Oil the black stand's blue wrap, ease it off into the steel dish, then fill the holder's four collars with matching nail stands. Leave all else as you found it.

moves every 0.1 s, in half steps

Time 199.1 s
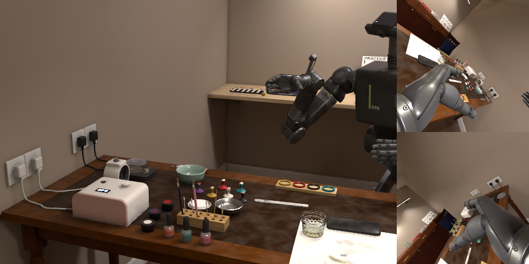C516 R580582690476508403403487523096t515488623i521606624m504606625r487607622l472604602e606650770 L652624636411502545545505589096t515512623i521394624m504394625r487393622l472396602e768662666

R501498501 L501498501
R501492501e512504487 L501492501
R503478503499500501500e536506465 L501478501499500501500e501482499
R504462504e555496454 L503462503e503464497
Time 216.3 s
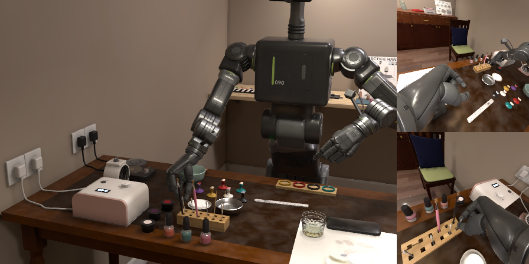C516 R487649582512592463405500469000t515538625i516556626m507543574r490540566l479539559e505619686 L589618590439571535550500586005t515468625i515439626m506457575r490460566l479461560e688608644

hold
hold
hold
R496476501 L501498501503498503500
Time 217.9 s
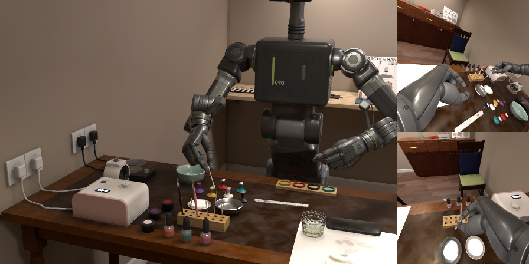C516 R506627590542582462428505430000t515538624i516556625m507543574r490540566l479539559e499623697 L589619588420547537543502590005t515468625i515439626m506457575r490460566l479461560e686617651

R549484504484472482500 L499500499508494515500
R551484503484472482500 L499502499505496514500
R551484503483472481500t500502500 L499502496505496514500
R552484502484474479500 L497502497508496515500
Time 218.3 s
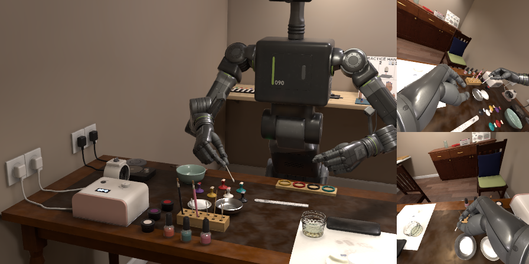C516 R519623590563569464447504415000t515538624i516556626m507543574r490540566l479539559e500625699 L588619587413535536539502592005t515468625i515439626m506457575r490460566l479461560e684620654

R552486502486476478500 L499502499508496515500
R554488500484478476500t500503499 L499502499508494515500
R555488499485480474500 L499502499506494516500
R557488498485482471500 L499502499506496516500
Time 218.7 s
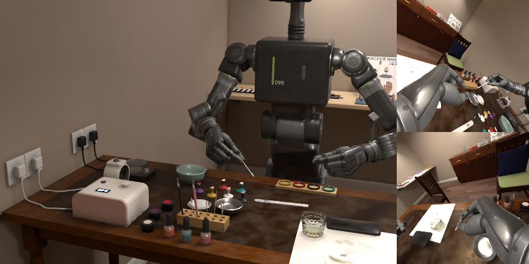C516 R532620590579553470463503407000t515538624i516556626m507543574r490540566l479539559e504628700 L588620586409522534535502594005t515468625i515439626m506457575r490460566l479461560e681624657

R557490495486484469500 L499504499508496515500
R557494495488486468500e526510496 L497502497508496515500
R557494495489486467500e513506499 L497502497506496516500
R555494496489488467500i500498499e504502499 L499502499505496514500
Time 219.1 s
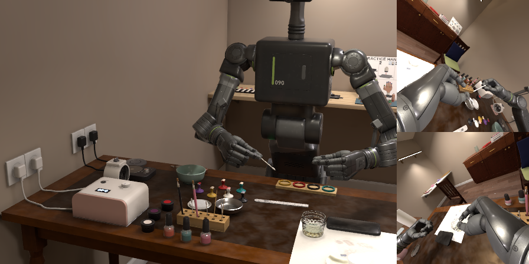C516 R545618589592530476474501403000t515538624i516556626m507543574r490540566l479539559e509630699 L587620585406510532532501595005t515468625i515439626m506457575r490460566l479461560e677628660

R556494493489490467500e507502496 L499502499505496512500
R556494493491490465500e513502494 L499500499505496509500
R554494495492490467500e520504490 L497500500504496507500
R543496497493494474500e529506490 L499500501502498506500
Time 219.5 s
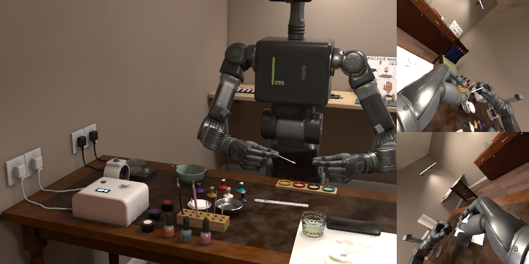C516 R557616588598505482482501402000t515538624i516556626m507543574r490540566l479539559e512630697 L587621584405502530530500595005t515468625i515439626m506457575r490460566l479461560e675631662

R531496499494496481500t500502500e532508493
R516496500 L499498501501500501500
R504498502500498497500
hold
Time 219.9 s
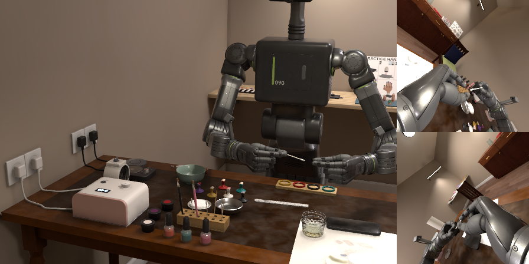C516 R562616587599497484484500401000t515538625i516556626m507543574r490540566l479539559e516631696 L587621584404500529529499596005t515468625i515439626m506457575r490460566l479461560e674631663

hold
L500496503
Rt501502499i501497499
L491494502497500497500
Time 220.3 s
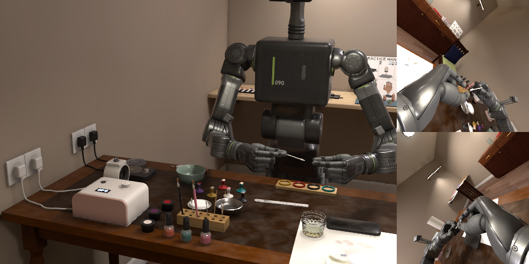C516 R561616587599496484484500401000t515538625i516555625m507543574r490540566l479539559e516631696 L587621584404500529529499596005t515468625i515439626m506457575r490460566l479461560e674631663

L474490504495500494500
Ri500498499 L466488506495500491500
L467492508
L473494508
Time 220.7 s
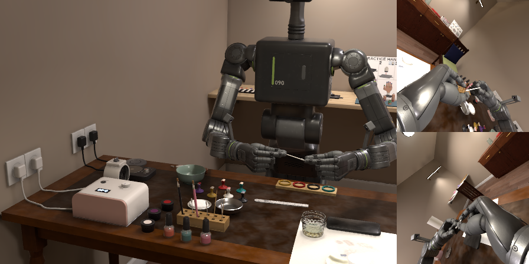C516 R561616587599496484484500401000t515538624i516555625m507543574r490540566l479539559e516631696 L581619585405505530530500596005t515468625i515439626m506457575r490460566l479461560e673630660

L475498511
L481498509
hold
Rt500502499
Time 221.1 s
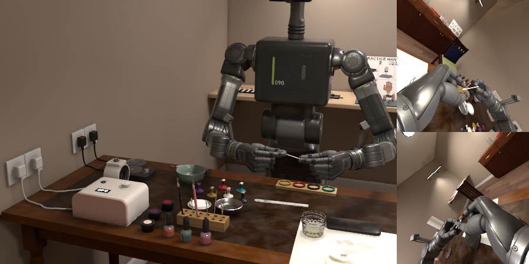C516 R561616588599497484484500401000t515538624i516555625m507543574r490540566l479539559e516631696 L577619586405505530530500596005t515468625i515439626m506457575r490460566l479461560e672631660

Ri500498500
hold
Lt500497500i500501500
Rt500503499i500497498m500500498r500500499l500500499 Li500502500
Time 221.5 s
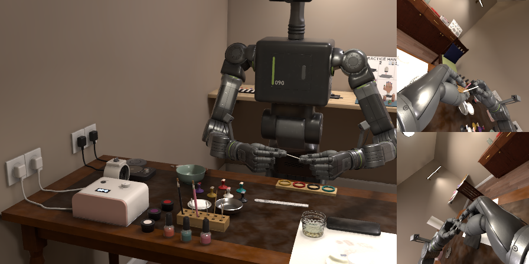C516 R561616587599497484484500401000t515538624i516555626m507543574r490540566l479539559e516631696 L578619586405505529530500596003t515467625i516440626m506457575r490460566l479461560e672631660

Rt500504499m500500497r500500498l500500498 L499500501t501494499i501504499m500500498r500500498l500500499
Ri500497499m500500497r500500497 Lt500496500i500503500m500500499r499500500l501500500
Rm500500497l500501498 Lt500496499i500503499
Lt500501500i500499500m500500501r500500501
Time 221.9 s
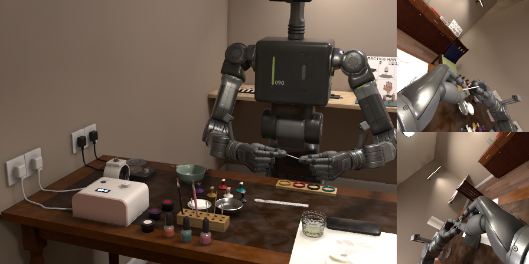C516 R561616587599497484484500401000t515539624i516555625m507544570r490540563l479540557e516631696 L578620585405505529530500596000t515462624i516443625m506457574r490460566l479461559e672631660

Rr500501498 Lt500498500i500501500
L500498503t500496499i500503499m500500499r500500498l500500499
Lm500500497r500500497l500500498
Ll500500497
Lm500500497r500499498
Lr500499498l500499498
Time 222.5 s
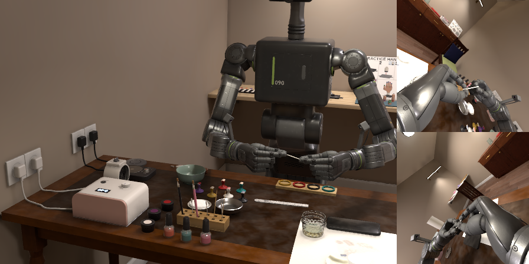C516 R561616587599497484484500401000t515538624i516555625m507544570r490541561l478540556e516631696 L578620586405505529530500596000t515461624i516444625m506456571r490459563l479461556e672631660

Lm500500498
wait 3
Rt501502499i501498499
Rt500501500i500499500
Rt500499500i500501500
Rt500499500i500502500
Rt500498500i500502500
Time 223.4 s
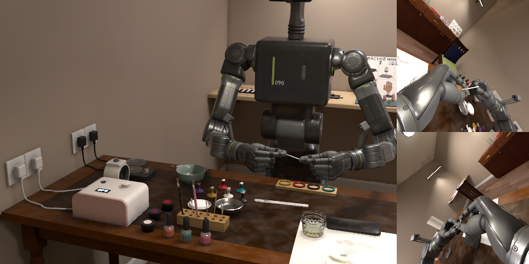C516 R561616587599497484484500401000t515537624i516557625m507544570r490541561l478540556e516631696 L578620586405505529529500596000t515461624i516444625m506456570r490459562l478460556e672631660

Rt500497500i499503500
Rt500496500i499504500
hold
hold
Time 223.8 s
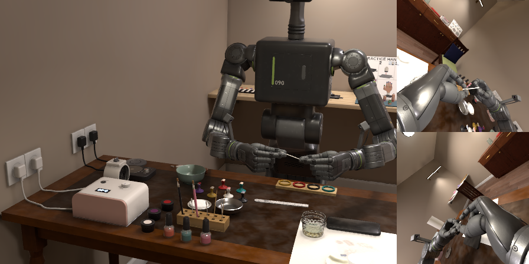C516 R561616587599497484484500401004t515533624i516560625m507544570r490541561l478540556e516631696 L578620586405505529529500596000t515461624i516444625m506456570r490459562l478460556e672631660

Rm500500501r500500501l500500501
Rm500500502r500500502
Ri500501500l500500502
Rm500500502r500500502
Rm499500502r500500502
Rm499500502r500500502
R497498503l501499501 L507498499499500499500
